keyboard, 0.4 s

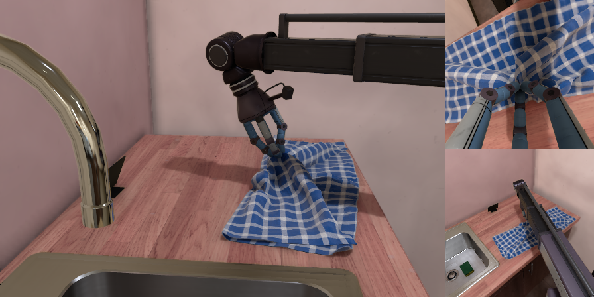R 119 297 922, 45 89 -6, -80 37 -47, 2, tips 0 -9 148, 9 5 147, -7 5 148. Camera 369, 0 30 95, 100 1 0

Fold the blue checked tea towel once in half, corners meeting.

> f12 x2
